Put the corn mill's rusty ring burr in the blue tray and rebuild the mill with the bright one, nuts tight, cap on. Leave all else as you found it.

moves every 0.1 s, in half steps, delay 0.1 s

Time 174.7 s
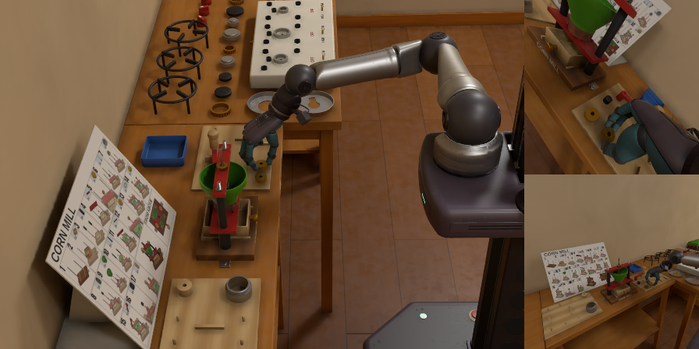C539 R484811650500600500405500470022t515528625i524565626m506565626r490543556l478542551e595757684

hold
R500498496
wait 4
Rt500507498i499495499m500498499
Rt500501500i500499500m500499500
Rt500498500i500502500m500502500
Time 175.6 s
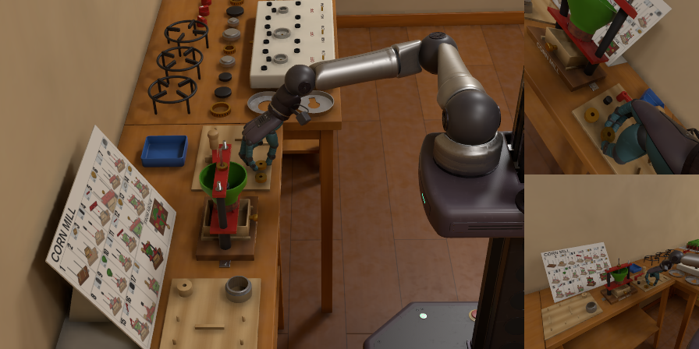C539 R483811650500600500405500470022t515528625i524565626m506565626r490543556l478542551e594757684

R502494498t500496500i500504500m500504500
R502474498t500491499i500511499m500510499r500499502l500499501
R502450498t500491499m500510499r500496503l500499503e498478502
R502420500t500494500m500506500r500499505e500462504
R502398500t500498500i500501500r500499503l501499506e498452504
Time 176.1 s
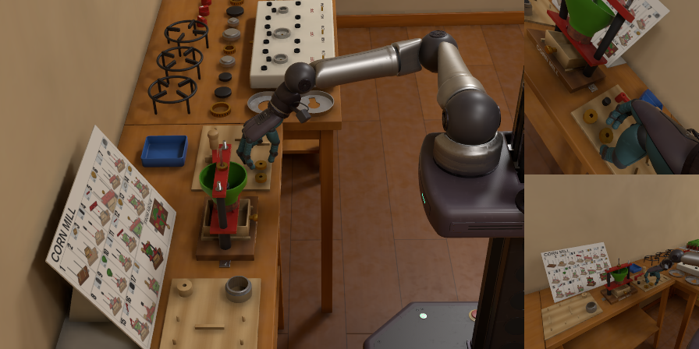C539 R483808650500600500405500470040t515519624i524575625m506574625r490542557l478541552e594756684

R502376498r500501505e496436504
R502362498t500501500r500499505
R502352496l500499502e492426500
R502348496r500500502e488424496
R500350488500502500500r500500501e484428495
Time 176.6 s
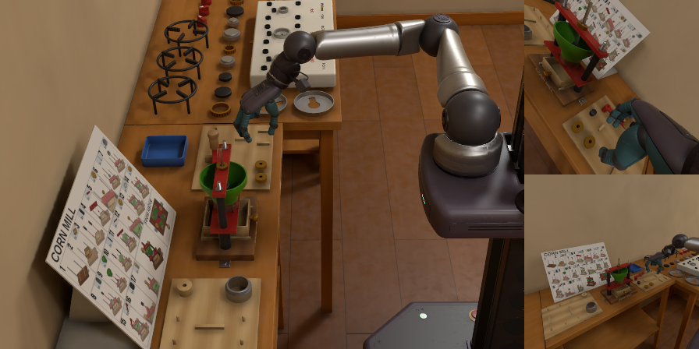C539 R483783650500600500405500470043t515518624i524576625m506576625r490540565l478539559e593741684

R497352478500504500500r500500501e478422491
R491358458500508500500e465416485
R482368437500510500500e457408479
R473390411500516500500e443406472
R466412389500520500500e435408466
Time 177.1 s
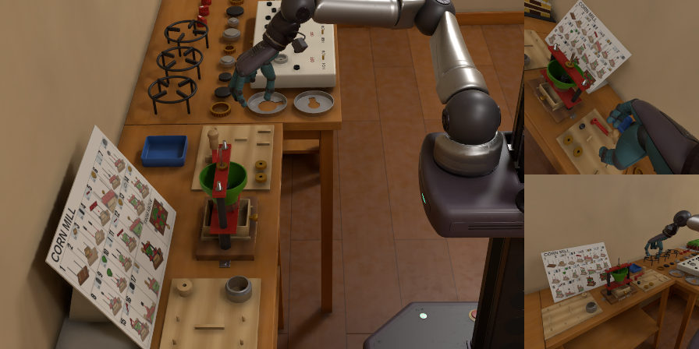C539 R482758645500600500404500473043t515518624i524576625m506576625r490540566l478539559e589729682

R460440373500524500500e427410458
R457462363500526500500e418414451
R455480357500526500500e412418441
R455492355500528500500e406424433
R455500355500528502500e403430425
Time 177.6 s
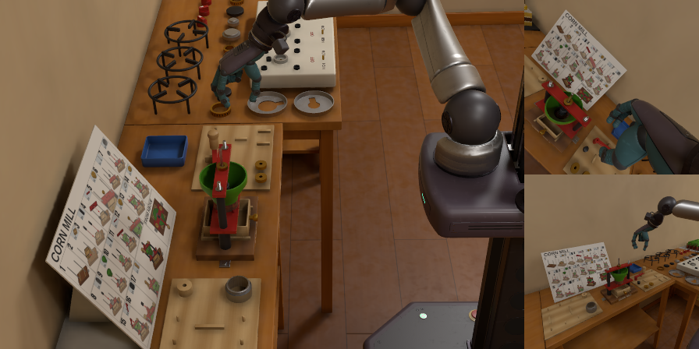C539 R473746619501600500401501490043t515518624i524576625m506576625r490540566l478539559e571708672

R455508361500528502500e403440421
R464534385500522502500e416462433
R475562415500516502500e432486450
R486580450e453506476
R495584474e470518493
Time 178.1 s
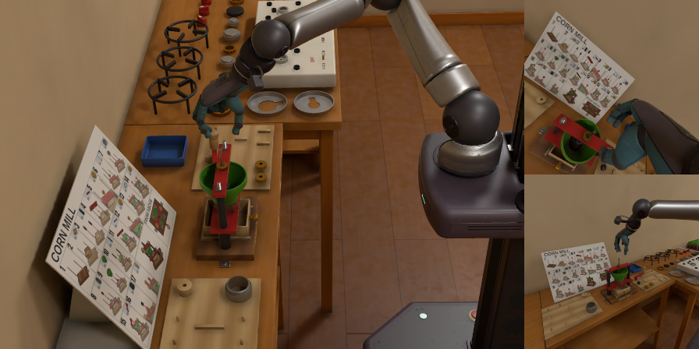C539 R466750598500600500400500504043t515518624i524576625m506576625r490540566l478539559e557701661

R500582490e478524503
R502580496e482528507
R502572500500502500500e484526507
R502560500
R502538500
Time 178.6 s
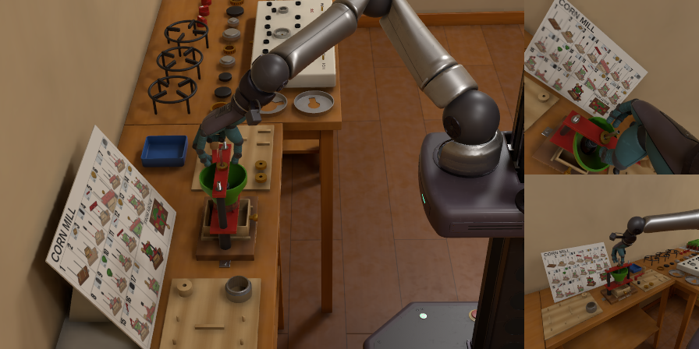C539 R465767595500600500400500506043t515518624i524576625m506576625r490540566l478539559e552706661

R502520500
hold
hold
hold
hold
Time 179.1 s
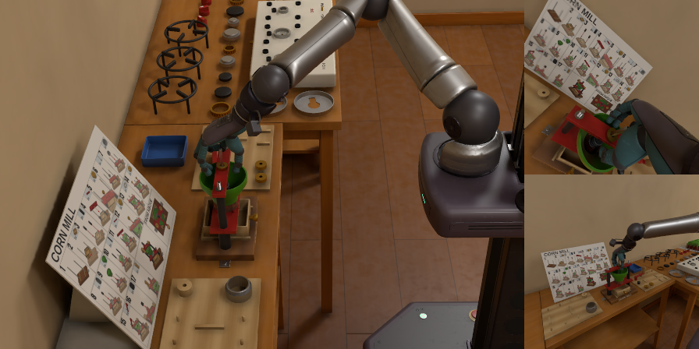C539 R465771595500600500400500507043t515518624i524576625m506576625r490540566l478539559e551707661

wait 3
R502498502
hold
hold
Rt500505500i500495500m500495500
R502500500
Rt500505500i500495500m500495500
Rt500504500i500495500m500495500
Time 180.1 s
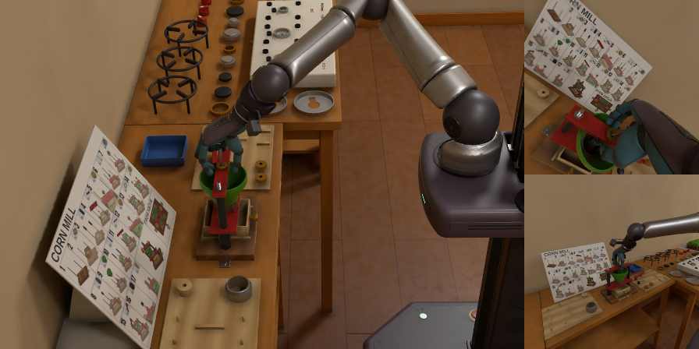C539 R465771595500600500400500507034t515522624i524571625m506571625r490540566l478539559e551707661

Rt500504500i500495500m500495500
Rt500504500i500495500m500495500
Rt500504500i500495500m500495500
Rt500499500i500497500m500499500
Rt501507498i499497499m500497498r500500499
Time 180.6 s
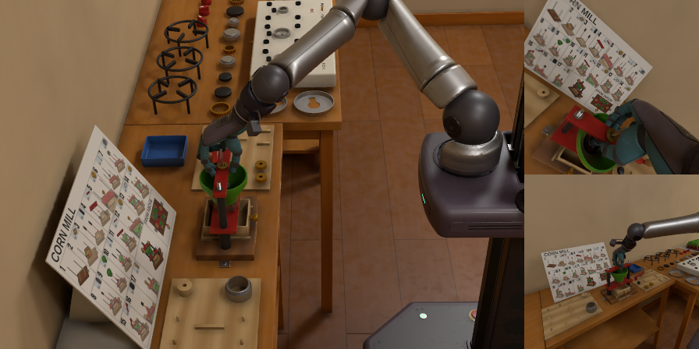C539 R465771595500600500400500507025t515525625i524565626m506566626r490540566l478539559e551707661

Rt501515496i498494498m500494497r500500497l501501498
Rt502520494i498492497m500491496l501501497
Ri499491497r500500497
Rt502518495r500500497l501500498
Rm499491497r500500497l500500498
Rr500500497l500500498
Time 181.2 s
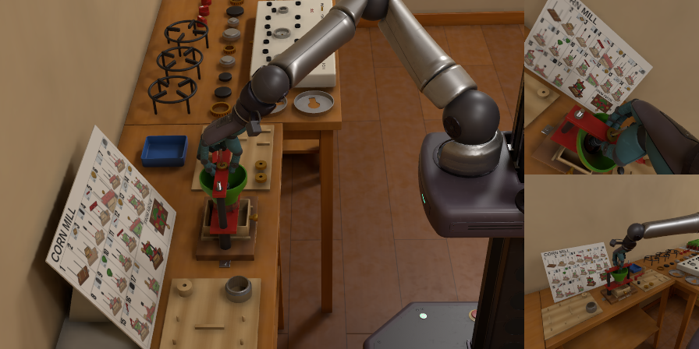C539 R465771595500600500400500507023t515527624i524565625m507565625r490540562l479540556e551707661

hold
Rr500501497l500501498
hold
hold
Rl501499502
hold
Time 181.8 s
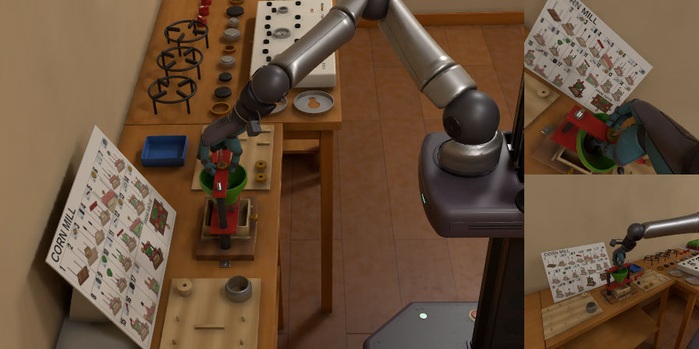C539 R465771595500600500400500507023t515527624i524565625m506565625r490541558l479540554e551707661

hold
Rl501499502
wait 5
R502486500
R504474500
R502458500
R504446500e512484498
R502436500e512484498
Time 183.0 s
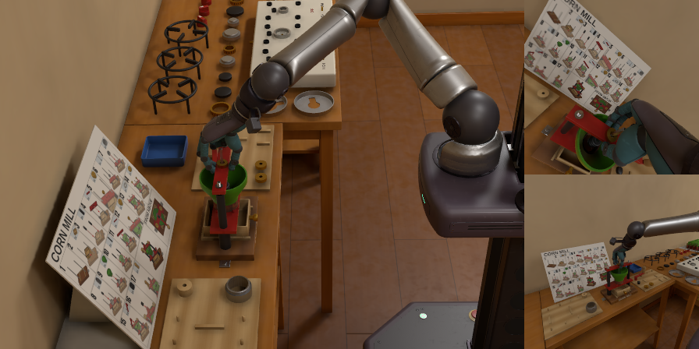C539 R465767595500600500400500507023t515527624i524565625m506565625r490541558l479539556e552705661

R502432500
R502430500
R502428502
R505420518e520480499
R505416538
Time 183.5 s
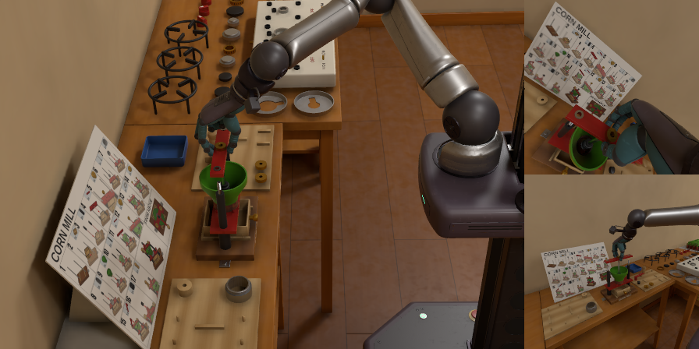C539 R465756595500600500400500507023t515527624i524565625m506565625r490541558l479539556e554701660

R507436576
R510462610e560518546
R511488634e566534556
R511500644e568542558
R513506646e568544554
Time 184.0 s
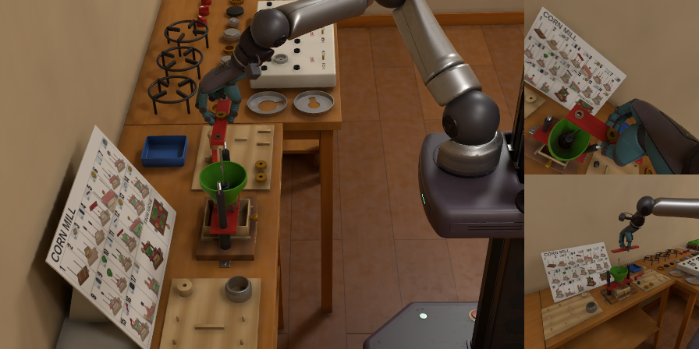C539 R466746609500600500400500507023t515527624i524565625m506565625r490541558l479539556e563702665

R513510646e566544548
R513516646e562548544
R513522646e555550540
R513536642e551554536
R511550636e545556532
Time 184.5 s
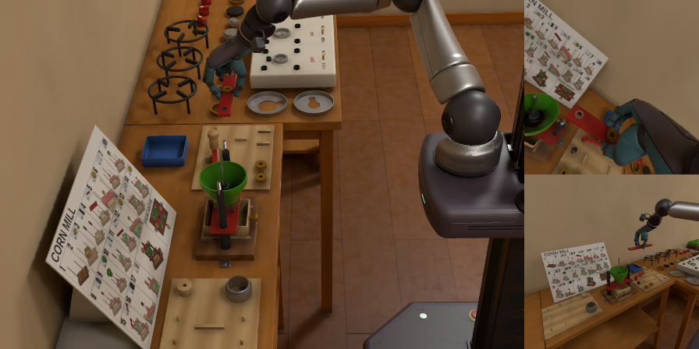C539 R468748637500600500400500507023t515527624i524565625m506565625r490541558l479539556e576711674

R510572622e539562531
R510590606e535568529
R509612582e527570525
R506626558e519572521
R505638534e513572518
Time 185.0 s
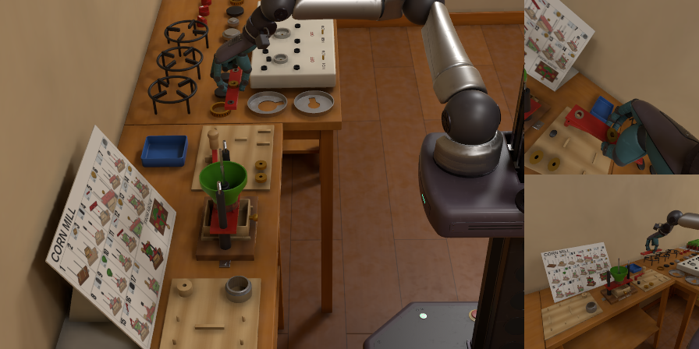C539 R469765662500600500400500507023t515527624i524565625m506565625r490541558l479539556e584725681

R504642514e508568514
R504644504e500568510
R502640498e500568508
R502628496
R502612496
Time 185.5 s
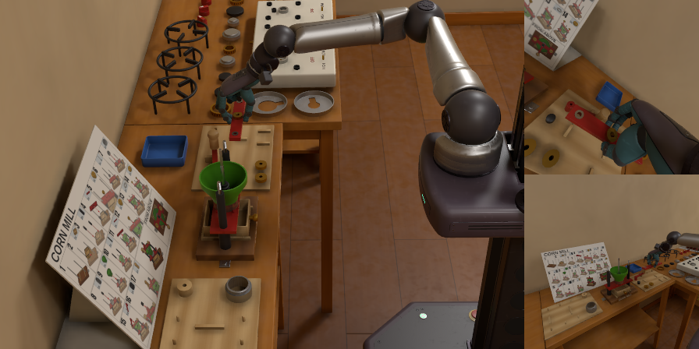C539 R470790666500600500400500507023t515527624i524565625m506565625r490541558l479539556e584736683

R502588496
R502568498e498536502
R502550498
R502538498
R502524498
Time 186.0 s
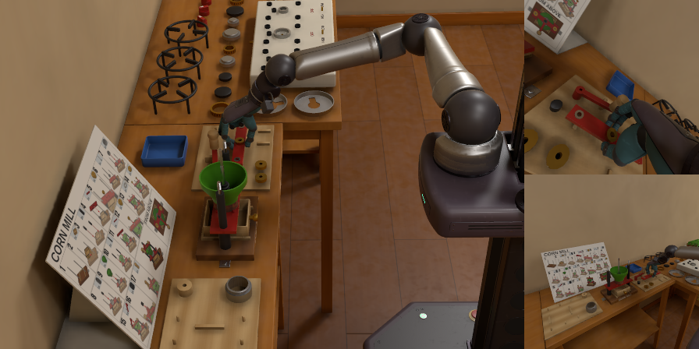C539 R470808665500600500400500507023t515527624i524565625m506565625r490541558l479539556e584746683

hold
R502502498
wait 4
R502496496
hold
hold
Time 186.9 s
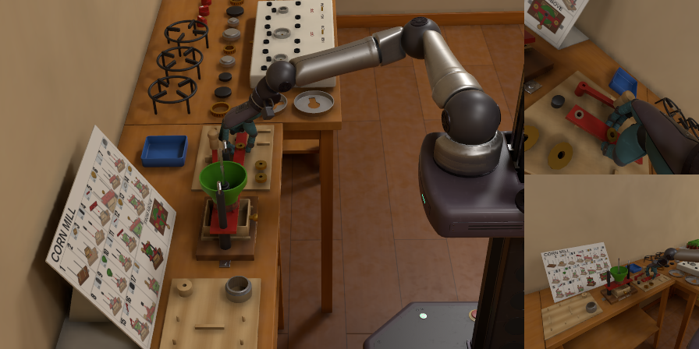C539 R470811665500600500400500507023t515527624i524565625m506565625r490541558l479539556e583746683

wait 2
Rt501509498i499496499m500496499l500499501
Rt501500500i500499500m500499500l500500501
Rt500498500i500502500m500502500l500501500
R502494498t500496500i500504500m500504500l500501499
R502474498
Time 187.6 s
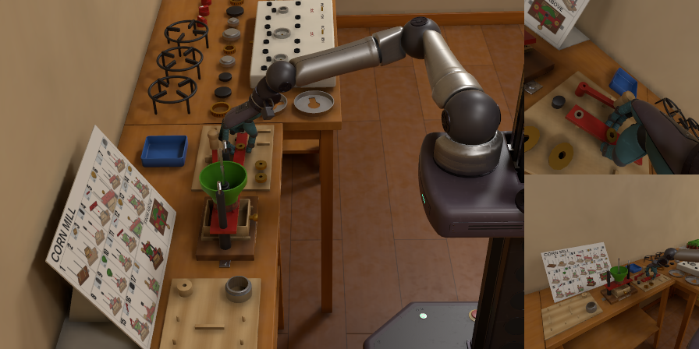C539 R470811665500600500400500507026t515525624i524566625m506566626r490541558l479539556e583746683

R502450498m500503500
R508422490500502502500i500502500m500502500r500500503l500500502e512466502
R515402477500504504500i500502500r500500504
R523384461498506508500r500499503l500500503
R530374449500508510500r500500502e532432497
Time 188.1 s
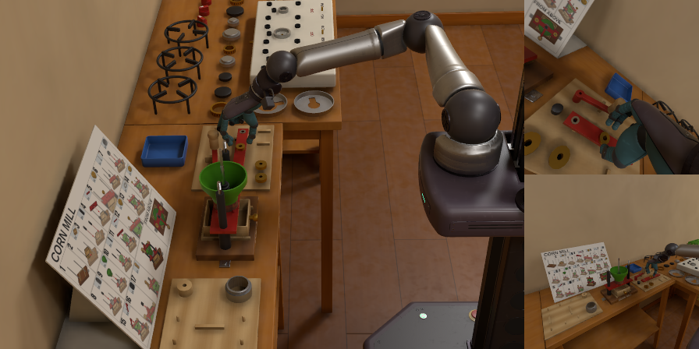C539 R470801664499600500400499508033t515522624i524570625m506571626r491541560l478539557e585741683

R534366439500510512500r500500502l501500502e536430495
R538366431500510512500e534428491
R537366425498510512500r500500502e528426487
R535372415498512512500r499500502e520426485
R533382403498512512500e509426482
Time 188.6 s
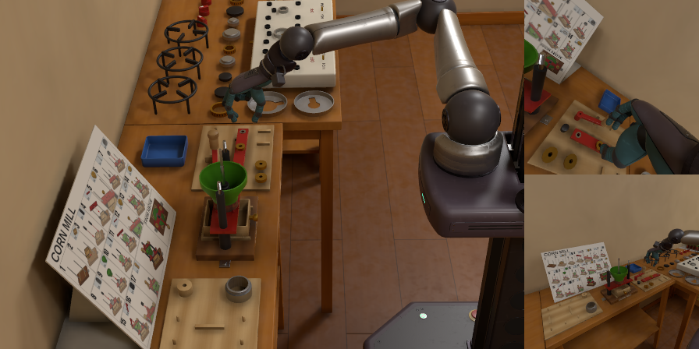C539 R476776653491600500401491514034t515522624i524571625m506571626r491541563l479539559e591728682

R528392391500512514500r500500502e495426478
R524410377500512514500e479426473
R519428365498512514500e461428469
R513450355498512514500e439430462
R507470350498512514500e418434457
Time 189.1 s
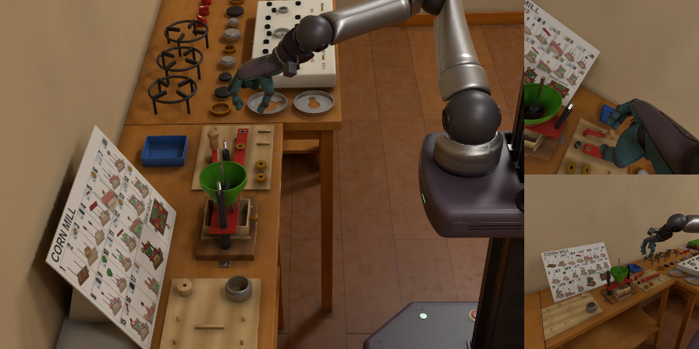C539 R481755629482598501404482523034t515522624i524571625m506571626r490541565l479539560e588711677

R503486346498512514500e398438445
R501498344498512514500e386440436
R497520352498512512500e373452426
R493544366498510512500e369468420
R489572400500508508500e382494438
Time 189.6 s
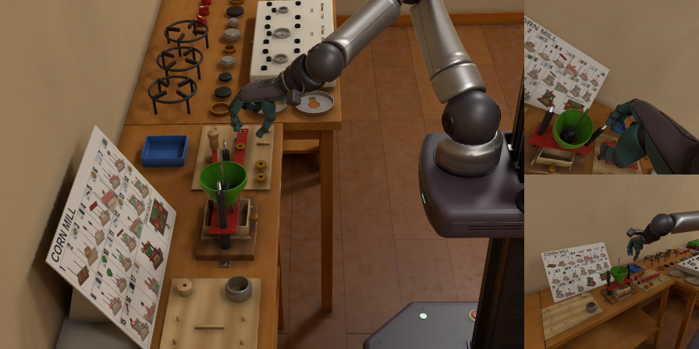C539 R480753603474596503408474530034t515522624i524571625m506571626r490541565l479539560e571701668

R488590438500504506500
R489592470
R494582488
R498568496
R500556498
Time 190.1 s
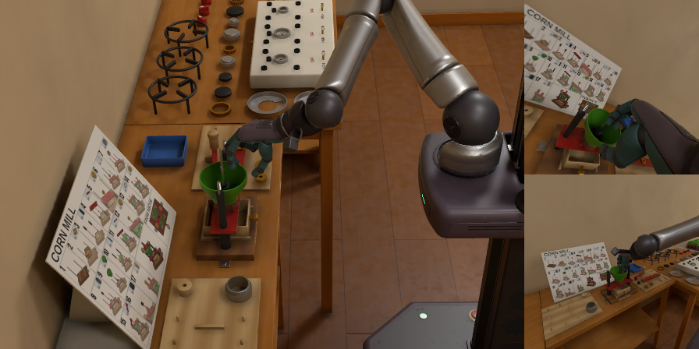C539 R477770590470595504410471533034t515522624i524571625m506571626r490541565l479539560e552704659

R502538500
hold
hold
hold
hold
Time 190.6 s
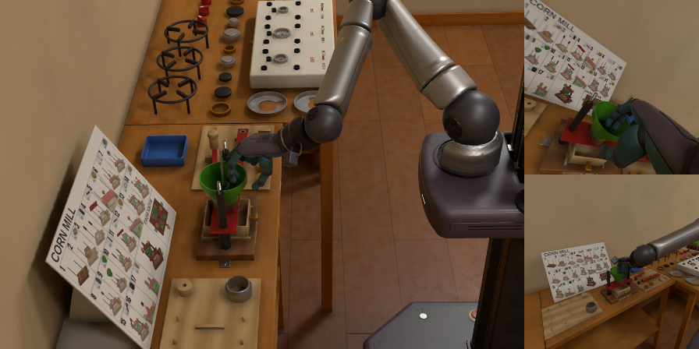C539 R477776590470595504410471533034t515522624i524571625m506571626r490541565l479539560e550706659

hold
hold
hold
R502500502
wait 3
Rt500505500i500495500m500494500
hold
Ri500495500m500494500
Rt500504500i500495500m500494500
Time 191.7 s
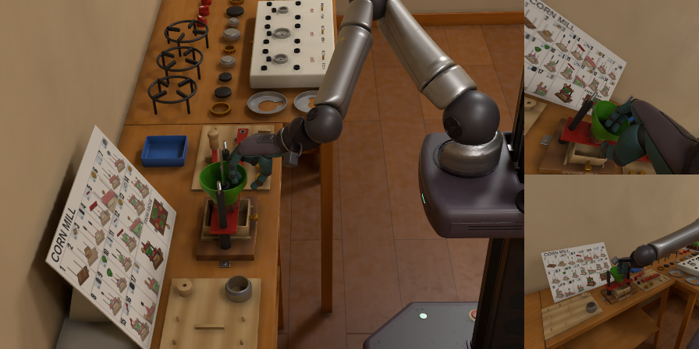C539 R477776590470595504410471533024t515527624i524566625m506565626r490541565l479539560e550706659

Ri500495500m500494500
Rt500504500i500495500m500494500
Rt500504500i500495500m500494500
Rt500504500i500495500m500494500
Rt500504500i500494500m500494499
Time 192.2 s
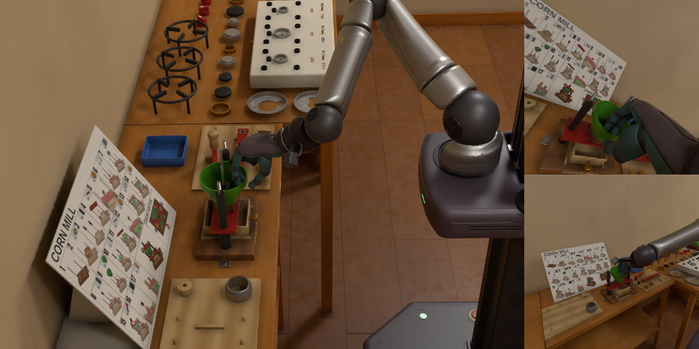C539 R477776590470595504410471533012t515532624i524559626m506557626r490541565l479539560e550706659

Rt500504500i500494500m500499499
Rt500504500i500494500
Rt500504500
Rt499505500i499499499
R502498500500502500500t500505498i499496498m500498499
